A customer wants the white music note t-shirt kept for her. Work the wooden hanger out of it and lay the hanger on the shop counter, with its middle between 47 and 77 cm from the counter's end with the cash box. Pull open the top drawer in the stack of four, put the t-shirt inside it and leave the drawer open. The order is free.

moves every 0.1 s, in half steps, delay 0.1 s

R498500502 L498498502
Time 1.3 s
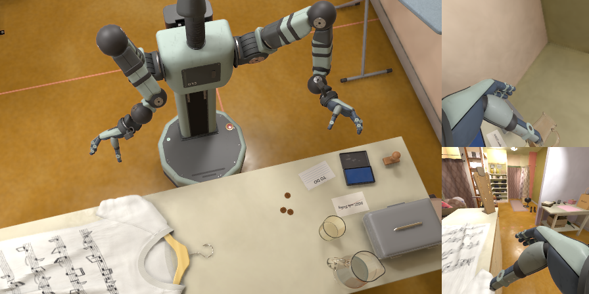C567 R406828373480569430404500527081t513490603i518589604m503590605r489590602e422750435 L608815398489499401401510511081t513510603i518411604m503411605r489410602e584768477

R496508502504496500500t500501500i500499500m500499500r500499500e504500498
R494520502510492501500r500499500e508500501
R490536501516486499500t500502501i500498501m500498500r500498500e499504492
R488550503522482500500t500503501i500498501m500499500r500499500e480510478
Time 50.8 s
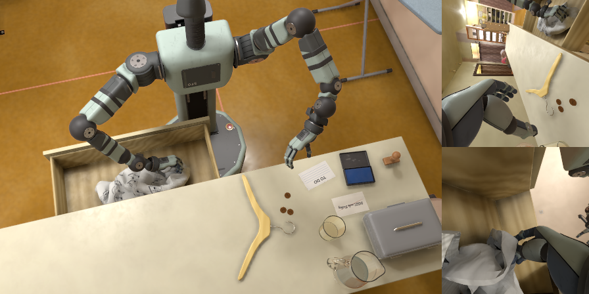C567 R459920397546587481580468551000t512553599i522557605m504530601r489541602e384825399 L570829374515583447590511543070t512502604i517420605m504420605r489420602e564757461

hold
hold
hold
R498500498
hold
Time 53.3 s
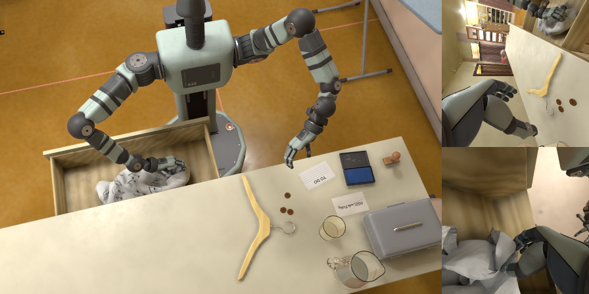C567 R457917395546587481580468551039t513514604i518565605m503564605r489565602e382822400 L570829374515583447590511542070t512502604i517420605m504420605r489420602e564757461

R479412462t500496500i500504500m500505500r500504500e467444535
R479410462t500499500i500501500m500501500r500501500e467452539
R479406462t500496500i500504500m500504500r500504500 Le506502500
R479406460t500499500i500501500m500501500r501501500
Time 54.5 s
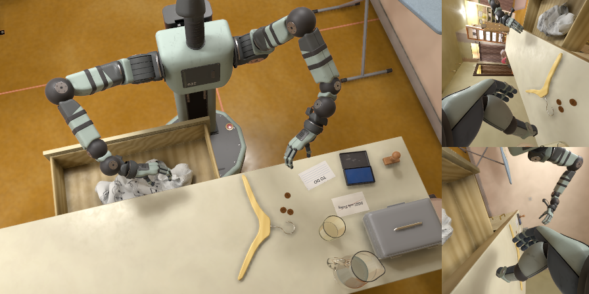C567 R449861364540587471588472538056t512505604i518574605m503574605r490574602e371797418 L570829374515583447590511542070t512502604i517420605m504420605r489420602e564757461

R515422435492528503500t500496500i500504500m500504500r500504500
R513424435492528503500t500499500i500501500m500501500r500501500
R513428439492528503500t500496500i500503500m500503500r500503500
R515430443494526504500t500499500i500501500m500501500r500501500
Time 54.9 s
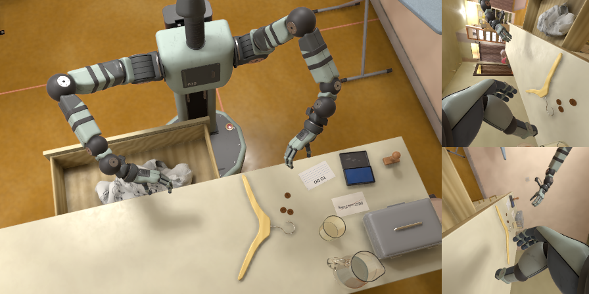C567 R452845349530586459595476519062t512502604i518577605m503577605r490577602e375789417 L570829374515583447590511543070t512502604i517420605m504420605r489420602e564757461

R512444455494522502500t500496500i500504500m500504500r500504500
R509460469496516502500t500495500i500505500m500505500r500505500
R503478484
R500492498498502500500
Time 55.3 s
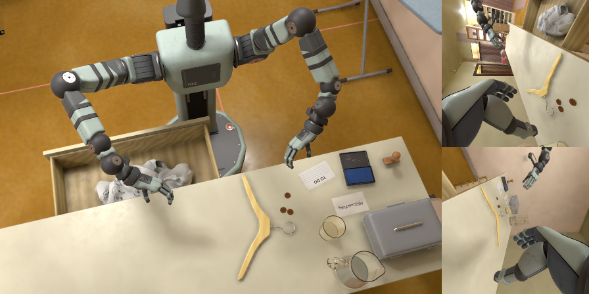C567 R454833338521585451598479504070t512498604i518581605m503581605r489581602e381783416 L570829374515583447590511543070t512502604i517420605m504420605r489420602e564757461

hold
hold
hold
hold
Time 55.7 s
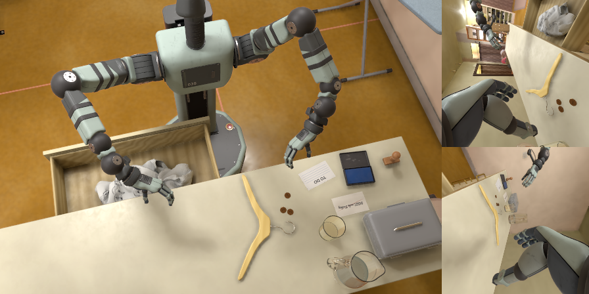C567 R454832337520585451598479503074t512496604i518583605m503583605r489583602e381782416 L570829374515583447590511542070t512502604i517420605m504420605r489420602e564757461

hold
hold
hold
hold
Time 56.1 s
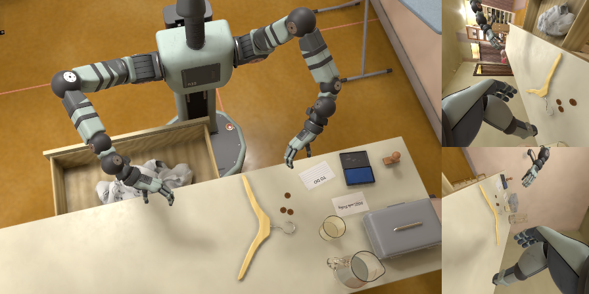C567 R454832337520585451598479504074t512496604i518583605m503583605r489583602e381782416 L570829374515583447590511542070t512502604i517420605m504420605r489420602e564757461

hold
hold
hold
hold
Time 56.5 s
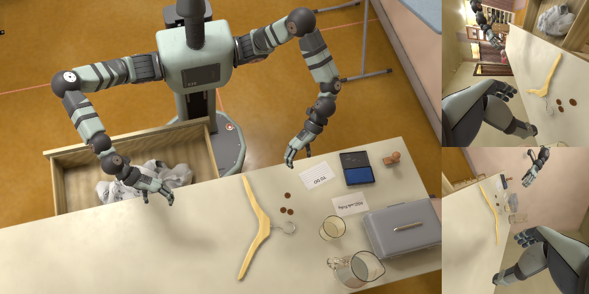C567 R454833337520585451598479504074t512496604i518583605m503583605r489583602e381782416 L570829374515583447590511542070t512502604i517420605m504420605r489420602e564757461

done
